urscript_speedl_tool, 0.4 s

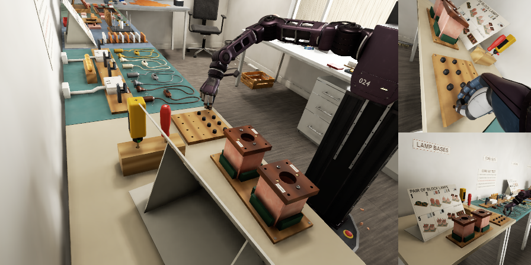R 94 471 872, 0 100 0, -42 0 -91, 9, tips 13 28 104, 20 49 106, 5 49 105, -8 34 52, -17 33 47. Base. Camera 519, 6 57 82, 99 -10 0

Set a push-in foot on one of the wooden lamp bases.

speedl(in_tool([0.093, 0.080, -0.158, 0.00, 0.00, 0.00]), a=5)
rq_move(255)
set_thumb([0.000, 0.000, 0.000])
set_index([-0.002, -0.002, 0.000])
set_middle([0.000, 0.000, 0.000])
set_ring([0.000, 0.000, -0.005])
set_little([0.000, 0.000, -0.007])
set_base([0.000, 0.000, 0.000])
